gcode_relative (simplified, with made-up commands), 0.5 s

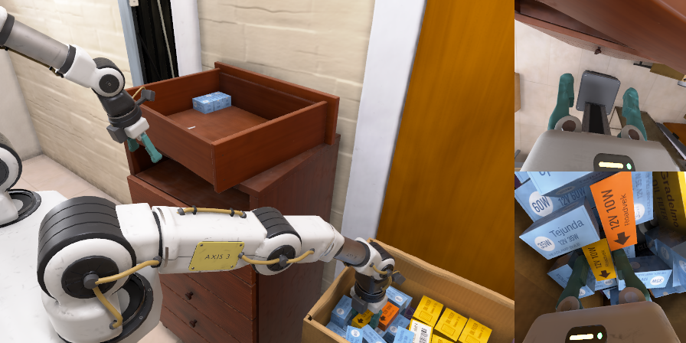R 549 -398 591, 5 -1 -100, -20 -98 0, 34. L 346 115 966, 30 0 -96, 0 -100 0, 72. Camera -67 -557 1350, 67 54 -51, 63 -78 0

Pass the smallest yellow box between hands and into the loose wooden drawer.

T1 G91 G1 X-0.6 Y0.0 Z-0.4 A0.1 B0.1 C-0.5 S26.0
